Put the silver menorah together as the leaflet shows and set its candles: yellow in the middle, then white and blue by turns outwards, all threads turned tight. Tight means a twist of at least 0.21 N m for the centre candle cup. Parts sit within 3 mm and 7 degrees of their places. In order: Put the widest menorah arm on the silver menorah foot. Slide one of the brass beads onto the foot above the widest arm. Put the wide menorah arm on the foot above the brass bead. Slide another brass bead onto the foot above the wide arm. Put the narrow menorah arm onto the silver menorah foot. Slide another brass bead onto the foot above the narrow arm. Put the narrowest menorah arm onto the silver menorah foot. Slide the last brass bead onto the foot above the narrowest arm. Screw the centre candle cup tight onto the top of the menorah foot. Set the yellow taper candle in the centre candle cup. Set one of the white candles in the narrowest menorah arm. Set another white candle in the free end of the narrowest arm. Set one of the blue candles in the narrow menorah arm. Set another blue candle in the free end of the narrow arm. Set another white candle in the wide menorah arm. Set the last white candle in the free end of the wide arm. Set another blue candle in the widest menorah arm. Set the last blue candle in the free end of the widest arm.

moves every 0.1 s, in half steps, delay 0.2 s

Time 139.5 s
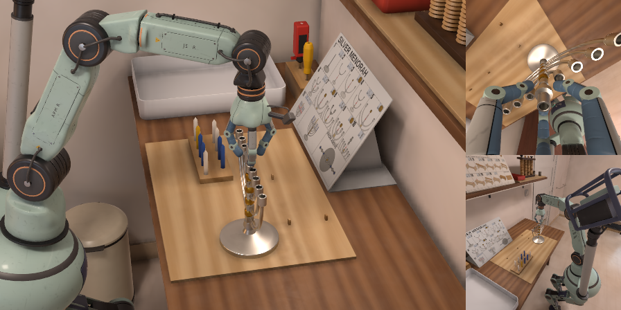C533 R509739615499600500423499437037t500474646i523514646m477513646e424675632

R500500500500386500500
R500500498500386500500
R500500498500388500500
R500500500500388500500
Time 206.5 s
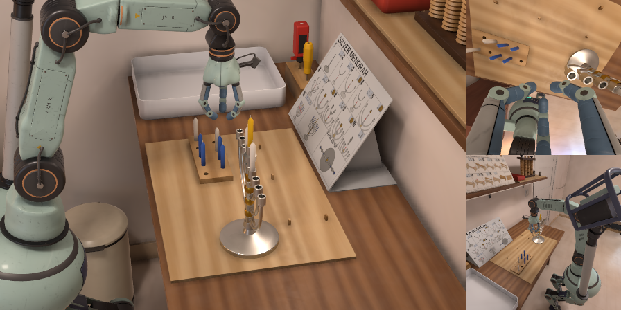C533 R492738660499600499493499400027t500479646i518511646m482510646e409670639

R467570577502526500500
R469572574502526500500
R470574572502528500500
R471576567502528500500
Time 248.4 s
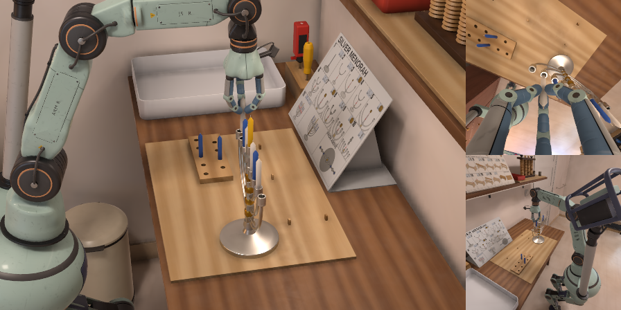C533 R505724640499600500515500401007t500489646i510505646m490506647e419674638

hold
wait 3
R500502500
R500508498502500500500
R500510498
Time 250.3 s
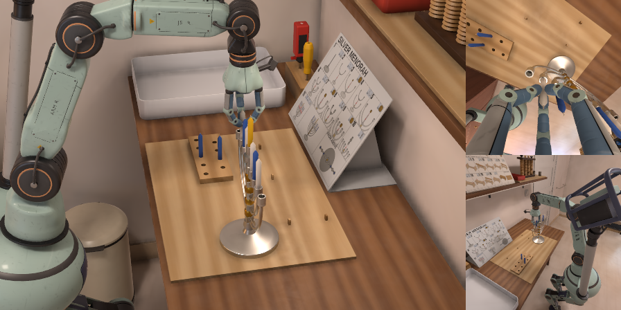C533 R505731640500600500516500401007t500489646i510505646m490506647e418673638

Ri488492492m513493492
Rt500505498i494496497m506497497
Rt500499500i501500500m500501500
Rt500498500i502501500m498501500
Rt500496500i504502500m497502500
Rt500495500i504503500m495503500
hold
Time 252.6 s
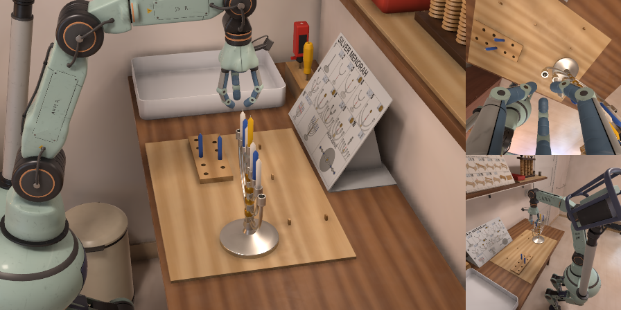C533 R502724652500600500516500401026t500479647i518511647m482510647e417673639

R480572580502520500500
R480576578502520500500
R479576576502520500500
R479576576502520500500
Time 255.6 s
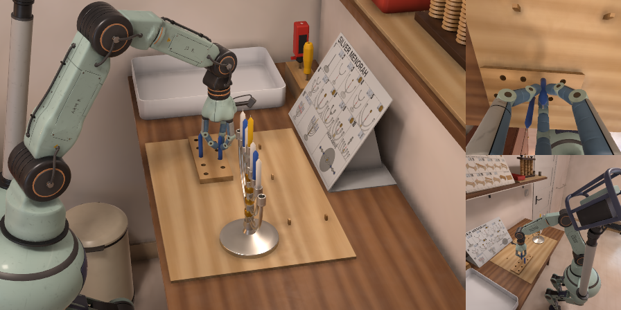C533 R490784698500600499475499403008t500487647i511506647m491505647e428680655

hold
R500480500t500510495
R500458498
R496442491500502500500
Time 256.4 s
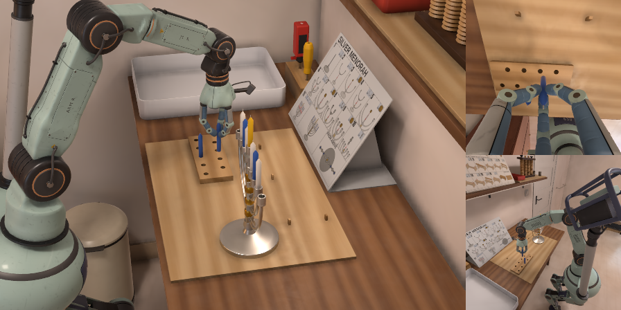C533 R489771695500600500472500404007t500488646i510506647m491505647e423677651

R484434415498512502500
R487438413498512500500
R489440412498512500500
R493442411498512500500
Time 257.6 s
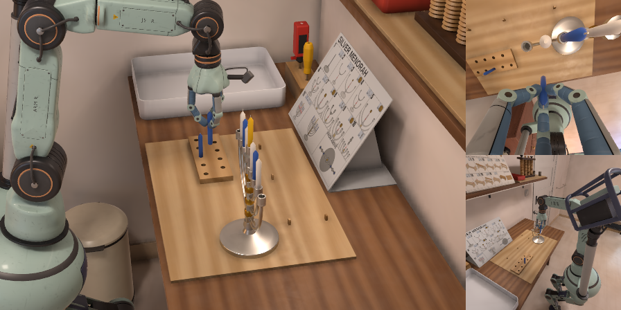C533 R486731639500600500447500415007t500488646i510506646m491505647e399668637

R530450410498514500500
R534450411498514500500
R538452412498512500500
R543454415498512500500
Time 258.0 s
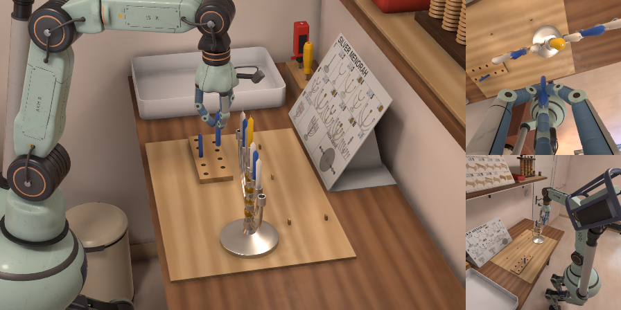C533 R491721622500600500440500420007t500488646i510506646m491505647e406669637

R546456417498512500500
R551462415498512500500
R557474414500512500500
R559498420500512500500
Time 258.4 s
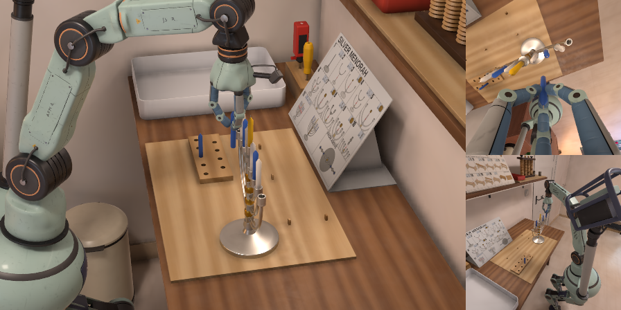C533 R500709601499600500432500427007t500488646i510506646m491505647e421674630

R553526431498512500500
R541558450498510500500
R528578469500510500500t500511494i487491492
R513570485500508500500
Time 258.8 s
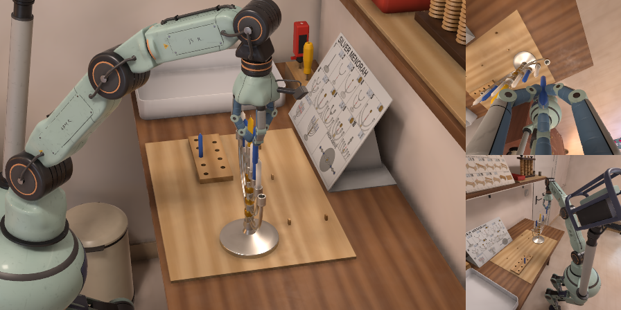C533 R512711585499600500426499433007t500488646i510506646m491505647e440687616

R505550495500506498500
R502524500
R500506502
hold
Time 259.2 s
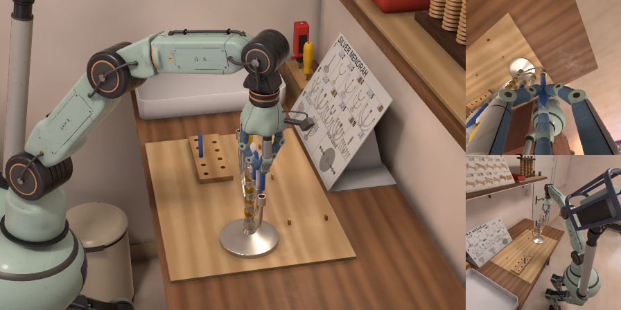C533 R514724582499600500422500437007t500488646i510506646m491505647e439686616

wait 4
R500502500
R498508500498500500500
R498510500
R498510500
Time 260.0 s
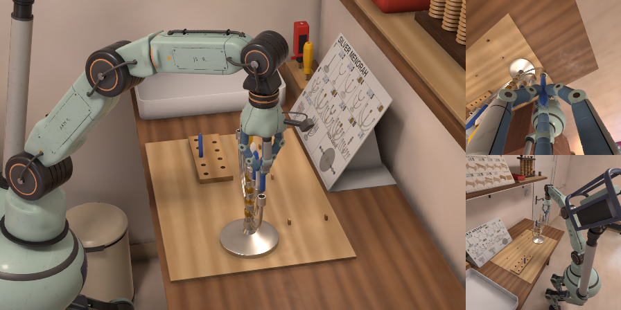C533 R514724582500600500422500437007t500488646i510506646m491505647e439686617

R500512500
R500512500
R500512500
R500510500
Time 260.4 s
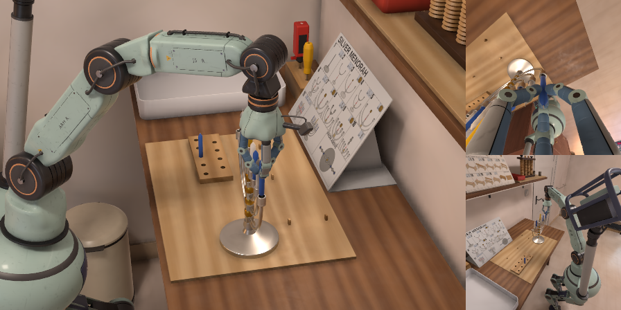C533 R514727582499600499422499437007t500488646i510506646m491505647e438685618

R500510500
R500512500
R500512500
R500512500
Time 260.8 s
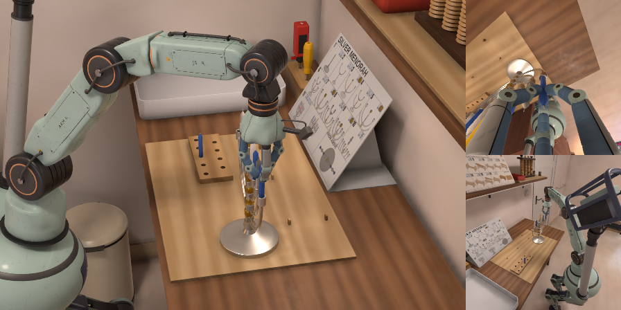C533 R514729582499600499422499437007t500488646i510506646m491505647e437684618

R500510500
hold
hold
Rt500510495m513493493
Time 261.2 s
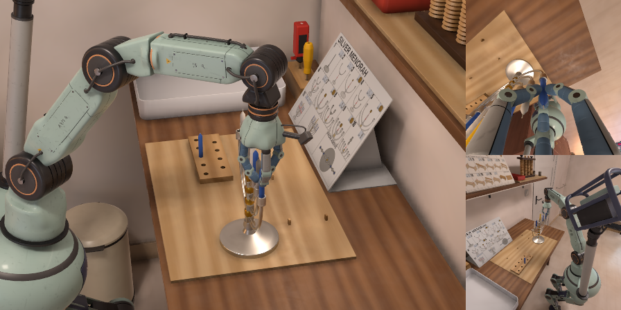C533 R514732582499600499422499437007t500488646i510506646m491505647e437684618

Rt500505498i494496497m506497497
Rt500499500i501500500m499500500
Rt500498500i502501500m498501500
Rt500496500i504502500m497502500
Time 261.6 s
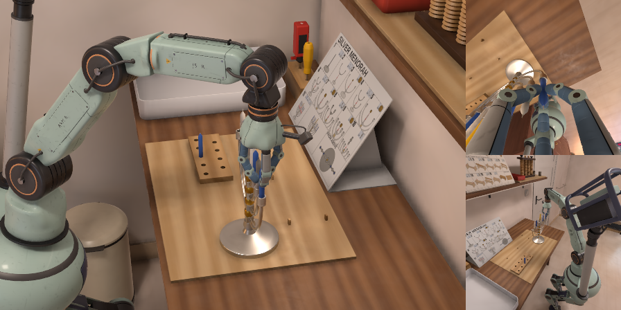C533 R514732582499600499422499437008t500488646i511506647m491505647e437684618

Rt500495499i504502499m494503499
Rt500496500i503502500
Rt500498500m497502500
hold
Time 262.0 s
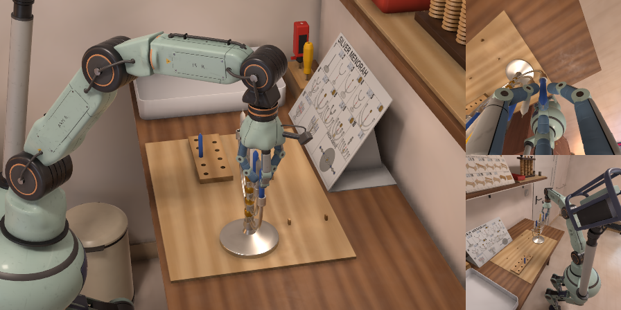C533 R514732582499600499422499437017t500483646i514508646m486508646e437684618

hold
hold
R500476500
R498448502500498500500t500497500i503502500m497501500
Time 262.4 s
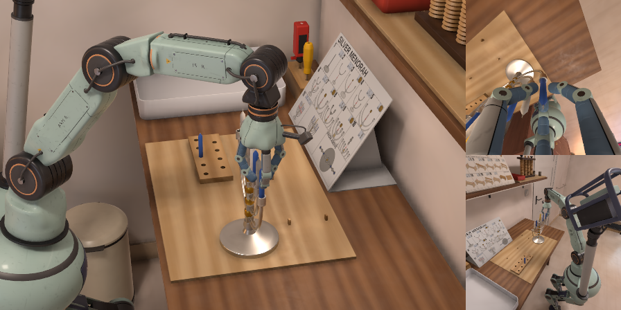C533 R514732582499600499422499437020t500482646i515509647m484509647e437684618

R496420511500494500500
R495406524500492500500
R486414548500490500500m499501500
R477432572500490502500
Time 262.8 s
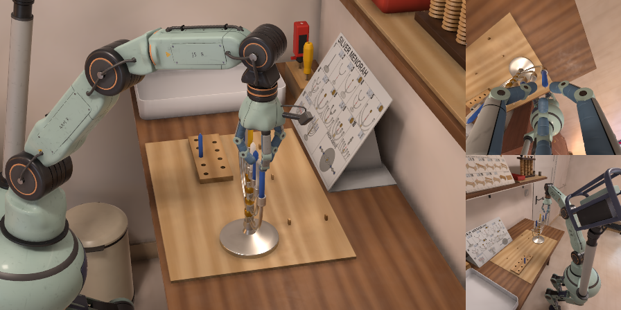C533 R513719583500600499424499435025t500479646i518510647m482510647e438685617

R469458593500490502500
R467486603500490500500
R465508606500490500500
R467518603500490500500
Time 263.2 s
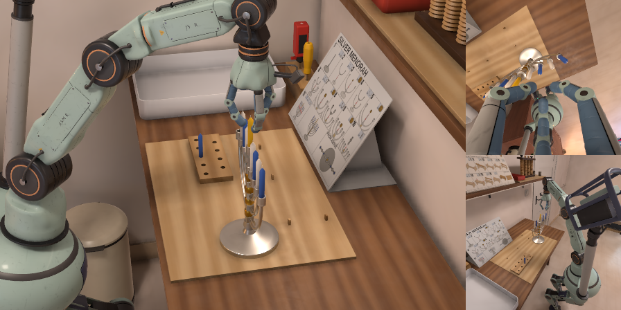C533 R509707600499600499429499429026t500479646i518511647m482511647e436683622

R468524601502490500500
R467526605502490500500
R467528603502490502500
R467530603502490502500
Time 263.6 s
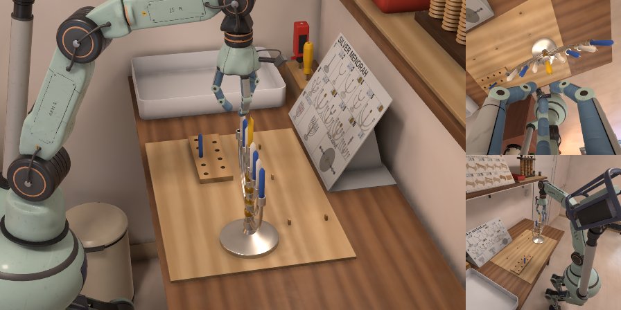C533 R501711622500600498435499424027t500479646i518511647m482511647e421674634

R468530601502490500500
R468532601502490500500
R468536601502490500500
R470540598502490500500
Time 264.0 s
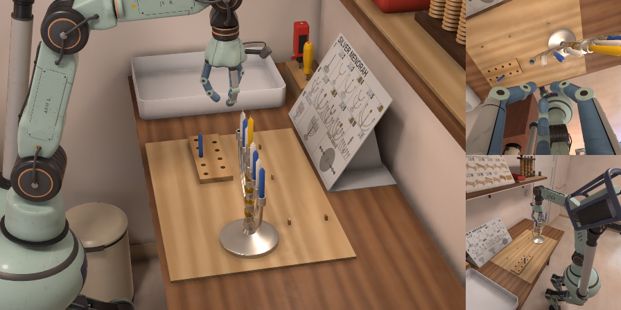C533 R494718645499600498441498419027t500479646i518511647m482511647e410670638

R470544597502490502500
R469548595502490502500
R471554594502490500500
R473558592502490500500
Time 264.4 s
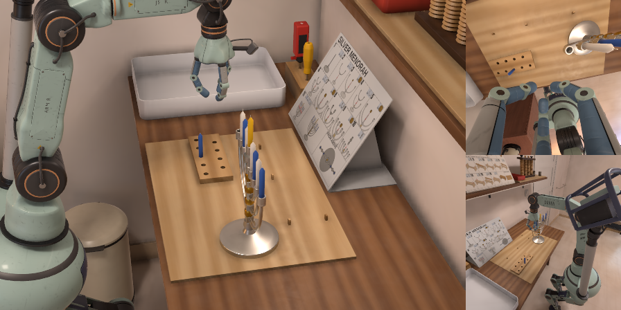C533 R488727666499600498447498415027t500479646i518511647m482511647e406669639

R474564587502490502500
R474570581502490502500
R477580574502490500500
R480588568502490500500
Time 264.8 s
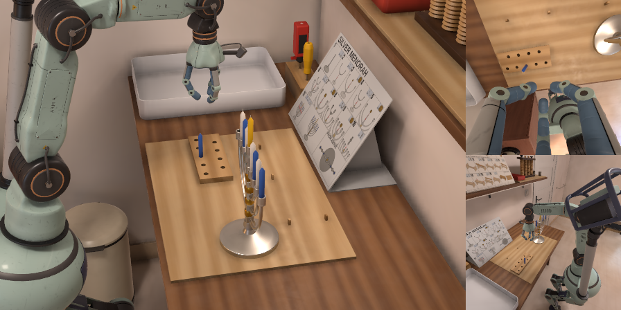C533 R482740686499600498454498411027t500479646i518511647m482511647e408670641

R485596554502490500500
R488598539502490502500
R491594524502492502500
R496584511502494500500
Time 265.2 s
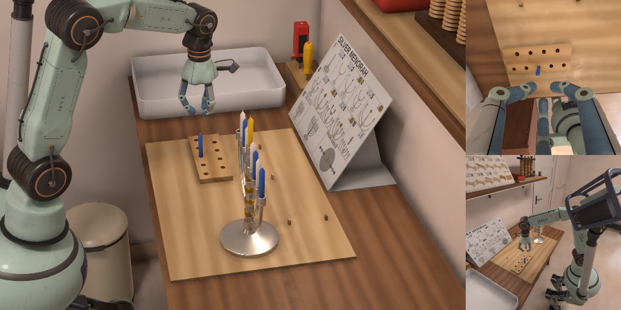C533 R478759699500600499461498408027t500479646i518511647m482511647e413672646

R498572502
R500562500
R500550500
R500542500
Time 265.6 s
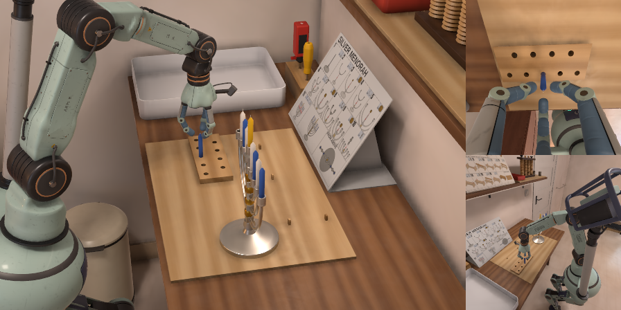C533 R477777701499600499464499407027t500479646i518511647m482511647e418675651

R500524500
hold
hold
hold
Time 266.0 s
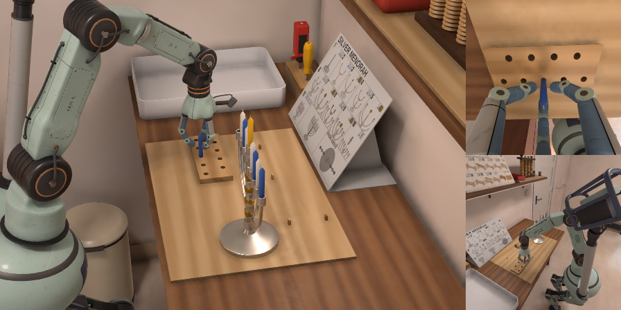C533 R477784701499600499464499407027t500479646i518511647m482511647e421676653

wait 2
R502500498t500504500i496497500m505497500
hold
R500500500t500504500i495497500m505497500
Rt500504501i495497500m505497500
Rt500504501i495497500m505497500
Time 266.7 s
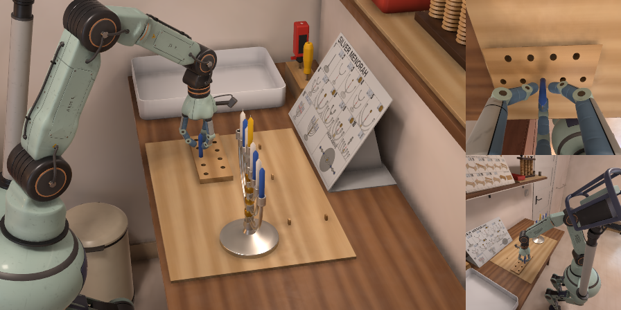C533 R477784701499600499464499407019t500482646i515509647m485508647e421676653

Rt500505500i495497500m505497500
Rt500506500i495497500m505497500
Rt500503499i496498498m504498498
R500502500t500507496i491495494m509495494
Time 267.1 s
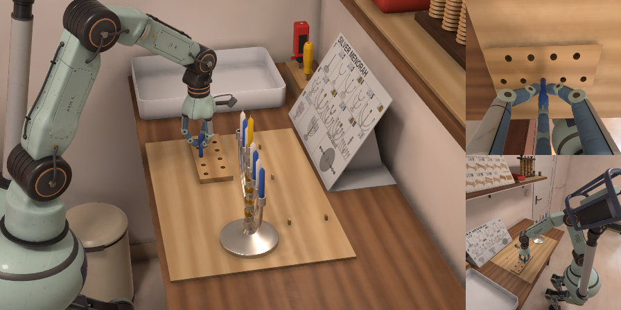C533 R477784701499600499464499407009t500486647i511506648m490506648e421676653

Rt500511493i486492490m514492490
Ri486492491
Rt500511494m513492491
hold
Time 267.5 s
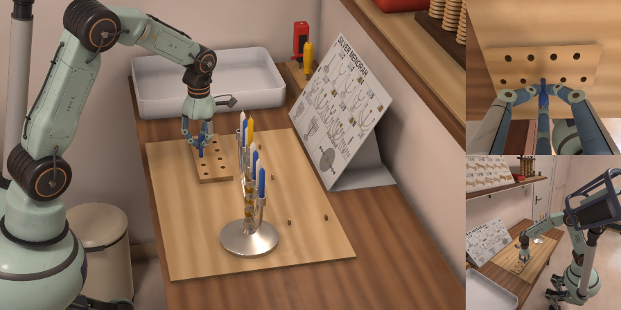C533 R477784701499600499464499407007t500488647i510506646m491506647e421676653

Rm513492492
hold
R500496500
R500480500
R500462498
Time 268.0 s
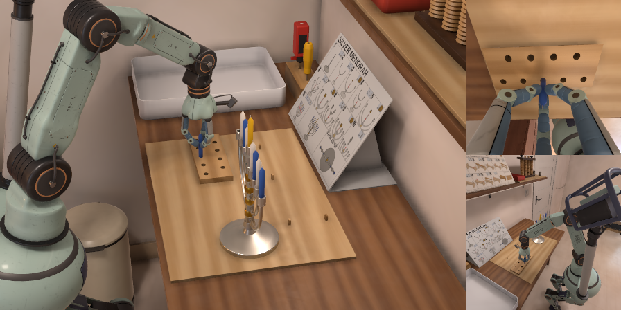C533 R477784701499600499464499407007t500488646i510506646m491506646e421676653

R502448491500494500500
R509438484500488500500
R519430465500482500500
R528426447500478500500
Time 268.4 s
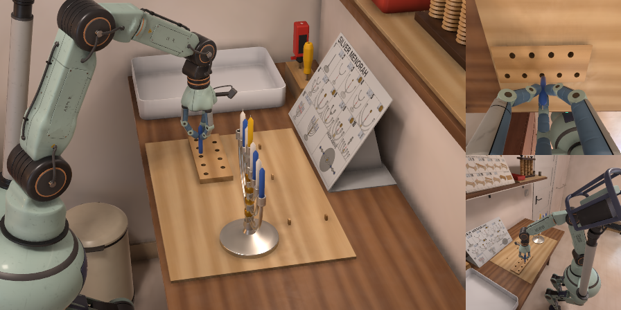C533 R477776700500600500467499406007t500488646i510506646m491506646e418675651

R531426436498474500500
R533432436498474500500
R535434435500476500500
R535434433500476500500
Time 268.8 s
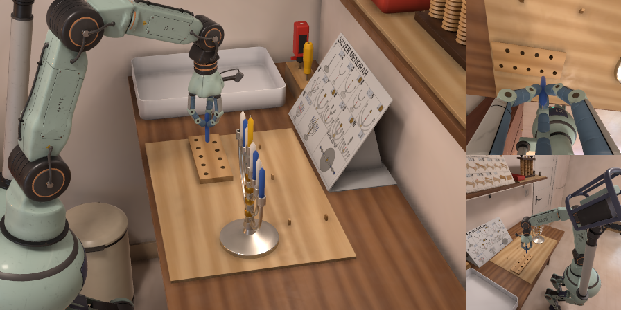C533 R483760688499600500484499401007t500488646i510506646m491506646e413672645

R534434431498476500500
R533434434498476500500
R535434433498476500500
R536434431498476500500
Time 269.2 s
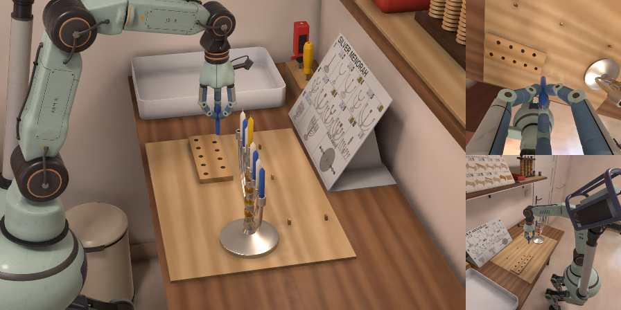C533 R490745674499600500502500400007t500488646i510506646m491506646e411671641

R536438431498484500500
R534438431
R531446436
R527458445
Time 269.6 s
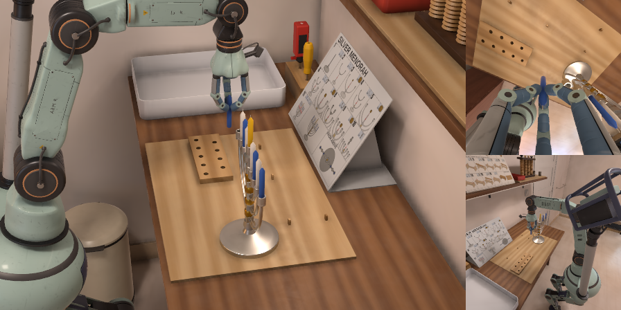C533 R498731659499600500516500401007t500488646i510506646m491506646e413671640

R521482463
R510502481
R503508493
hold
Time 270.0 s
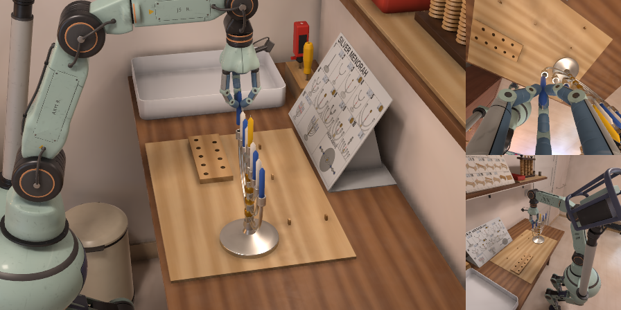C533 R503724649499600500516500401007t500488646i510506646m491506646e418673639

R500500500
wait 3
Rm512491492
hold
hold
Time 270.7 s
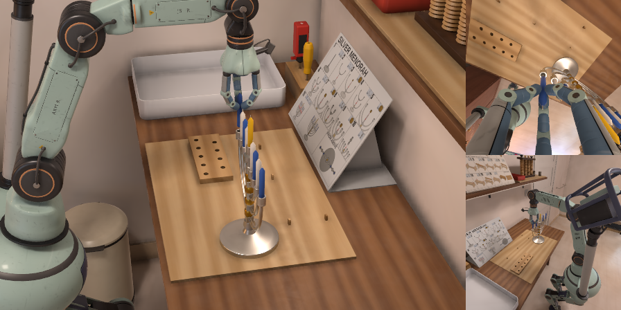C533 R503725648499600499516499401007t500488646i509506646m491506646e418673639

R500502500
R502506502500500498500
R502510502
R500512502
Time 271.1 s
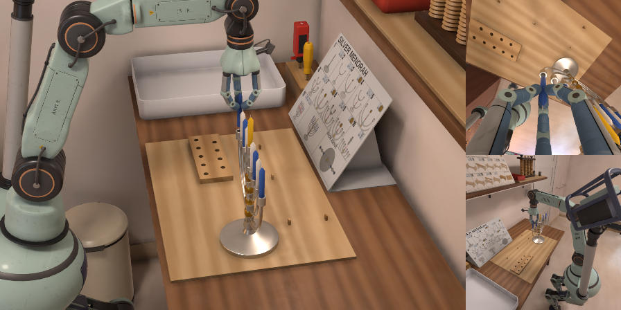C533 R503725648499600499516499401007t500488646i509506646m491505646e418673639

R500512500
R500512500
R500510500
R500510500
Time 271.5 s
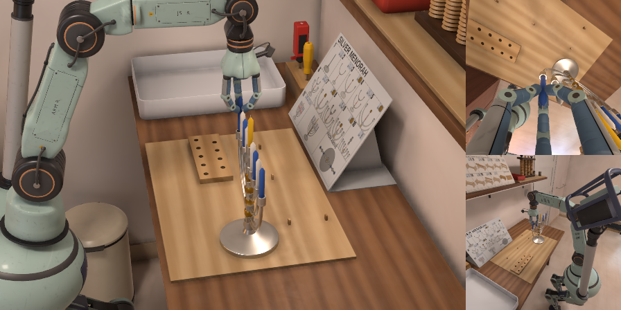C533 R503727649500600499516499401007t500488646i509506646m491505646e418673639

R500512500
R500512500
R500512500
R500510500
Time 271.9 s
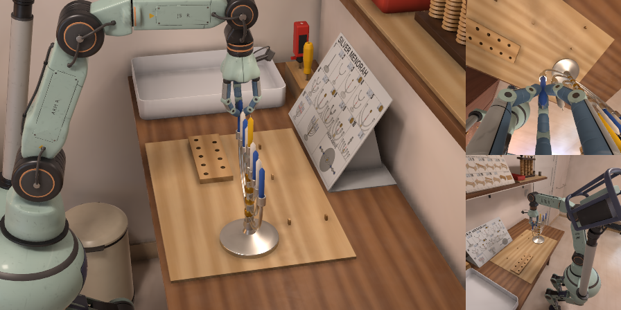C533 R503730649500600499516499401007t500488646i509506646m491505646e418673639

R500510500
hold
R500502500
hold
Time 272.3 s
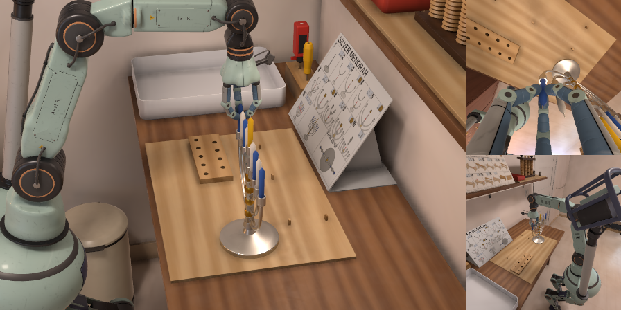C533 R503732649500600499516499401007t500488646i509506646m491505646e417673639

hold
Rt500505497i493495496m506496496
Rt500501500i499500500m501500500
Rt500498500i502501500m498501500
Rt500496500i504502500m497502500
Rt500495500i505503500m495503500
Rt500496500m495503500
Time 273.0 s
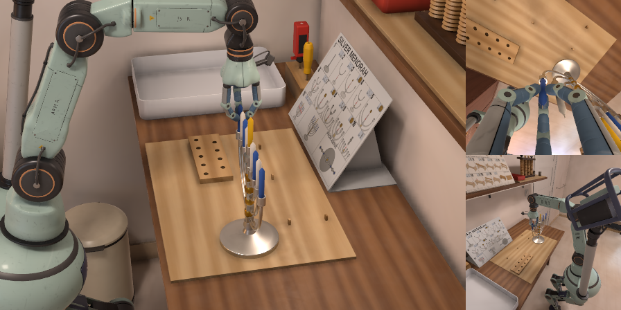C533 R503732649500600499516499401010t500486647i511506647m490506647e417673639

Rt500499500m497502500
hold
hold
hold
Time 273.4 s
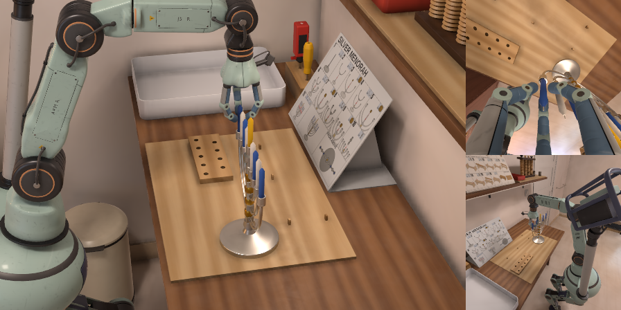C533 R503732649500600499516499401020t500481647i515509647m485509646e417673639

R500478500
R498454498t500494500i505503500m495503500
R485432497t500482500i515509500m485509500
R466420495t500482500i516509500m484509500
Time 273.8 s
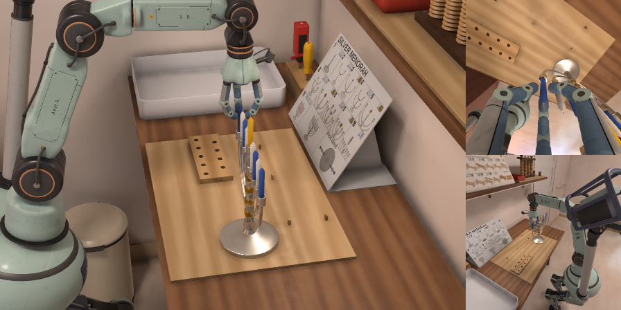C533 R503729649500600499516499401021t500482647i516509647m484509646e417673639

R443428490
R426444487
R428464487
R441480490
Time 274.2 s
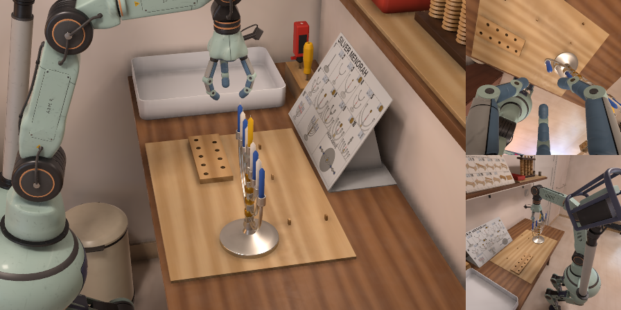C533 R494714647500600499516499401057t500463647i531518647m469518647e412671638

R466486495
R489486498
R500492498
hold
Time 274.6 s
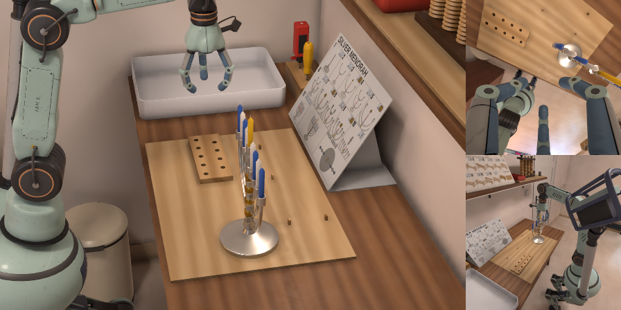C533 R484709645500600499516499401059t500463647i532519647m468519647e400668637

hold
hold
hold
hold
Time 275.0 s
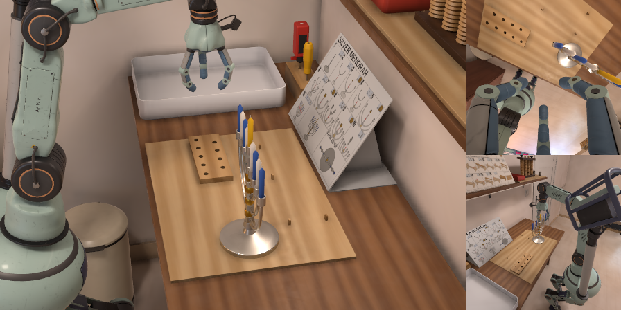C533 R484708645500600499516499401059t500463647i532519647m468519647e400668637

hold
hold
hold
hold
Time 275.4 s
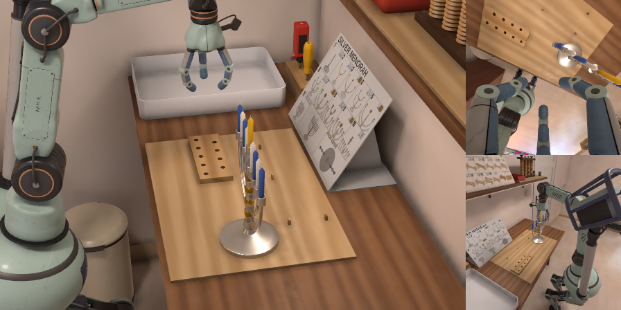C533 R484708645500600499516499401059t500463647i532519647m468519647e400668637

done
